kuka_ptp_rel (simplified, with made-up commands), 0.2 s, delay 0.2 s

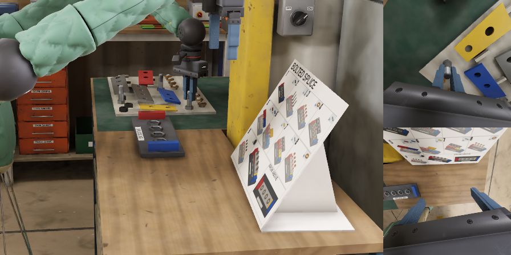R joints 162 73 -134 87 -74 116 -170, 605 -712 332, 0 0 -100, 0 -100 0, 110. L joints 119 19 -113 100 -65 74 -78, 723 -72 51, 0 0 -100, -50 87 0, 15. Torso joints 478. Camera 164 -1978 581, 27 91 -30, 96 -28 3

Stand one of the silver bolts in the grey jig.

L: PTP_REL {A1 0.86, A2 0.21, A3 1.04, A4 -0.54, A5 1.00, A6 1.51, A7 -0.44}
L: GRIP(0.0)
